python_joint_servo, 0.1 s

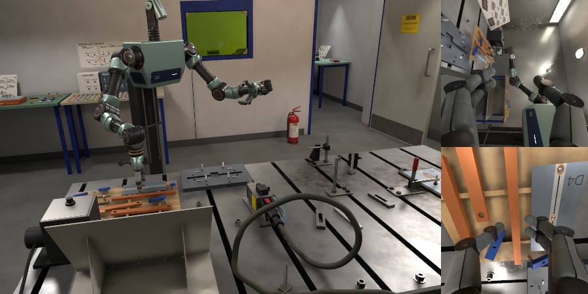R joints 13 38 72 37 -89 -149, 464 -517 73, 0 0 -100, -74 67 0, 34, tips 0 -26 146, 12 25 147, -12 25 147. L joints 30 19 74 107 -99 100, 546 143 370, -6 -100 -4, -7 -4 100, 64, tips 0 41 146, 12 -40 147, -12 -40 147. Torso joints 848. Base. Camera 1552 -1293 707, -59 73 -34, 78 62 -4
right.servo_j([0.231, 0.671, 1.250, 0.649, -1.547, -2.601])
right.gripper.move(0.034)
right.move_thumb(0.000, -0.026, 0.146)
right.move_index(0.012, 0.025, 0.147)
right.move_middle(-0.012, 0.025, 0.147)
left.servo_j([0.523, 0.325, 1.290, 1.861, -1.730, 1.751])
left.gripper.move(0.064)
left.move_thumb(0.000, 0.041, 0.146)
left.move_index(0.012, -0.040, 0.147)
left.move_middle(-0.012, -0.040, 0.147)
torso.move(0.848)
base.move(0.000, 0.000, 0.000)

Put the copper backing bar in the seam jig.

right.servo_j([0.240, 0.654, 1.234, 0.631, -1.540, -2.606])
right.gripper.move(0.035)
right.move_index(0.012, 0.025, 0.146)
right.move_middle(-0.012, 0.025, 0.146)
left.servo_j([0.524, 0.325, 1.288, 1.861, -1.731, 1.751])
left.move_thumb(0.000, 0.041, 0.145)
base.move(0.000, 0.000, 0.001)
